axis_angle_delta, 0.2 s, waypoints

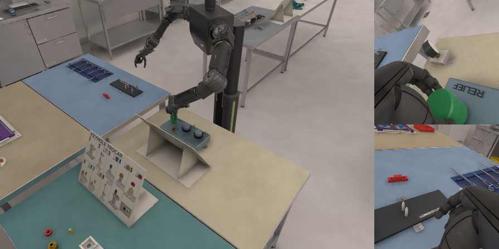R 439 -332 221, 22 41 -88, 88 -47 0, 32, tips 13 8 104, 13 70 105, 5 37 62, -8 34 55, -18 33 50. L 378 187 101, 1 1 -100, 12 99 1, 39, tips 15 -15 105, 20 -66 105, 5 -67 105, -8 -34 48, -18 -34 44. Base. Camera 799 1451 1154, -29 -71 -64, -92 39 -2

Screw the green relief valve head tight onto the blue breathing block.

right position: 0.0 0.0 0.0; rotation: 0.32 -0.94 0.08 0.2; thumb: 0.0 0.0 0.0; index: 0.0 0.1 0.0; middle: 0.0 0.0 0.0; ring: 0.0 0.0 0.0; little: 0.0 0.0 -0.1
left position: -0.1 -0.1 0.0; rotation: -0.01 0.02 -1.00 32.5; gripper: 2.5; thumb: 0.1 -2.2 -0.5; index: -0.1 1.2 -0.2; middle: 0.0 1.1 -0.3; ring: 0.0 0.0 0.0; little: 0.0 0.0 0.0
base: 0.0 0.0 0.0
